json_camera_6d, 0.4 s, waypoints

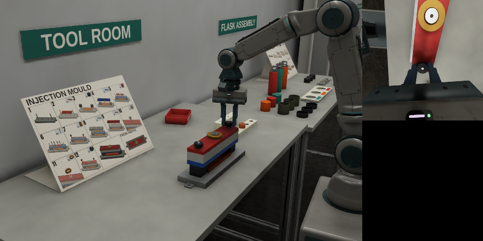R 167 6 1340, 1 95 31, -95 -9 30, 26. Base. Camera 566, 0 -95 -32
{"arm": {"position": [0.167, 0.006, 1.340], "rotation": [-0.315, 0.296, -0.902, -0.949, -0.090, 0.302], "gripper": 0.026}, "base": [0.000, 0.000, 0.000]}

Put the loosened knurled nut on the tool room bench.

{"arm": {"position": [0.167, 0.002, 1.339], "rotation": [0.588, 0.251, -0.769, -0.809, 0.188, -0.557], "gripper": 0.020}, "base": [0.000, 0.000, 0.000]}
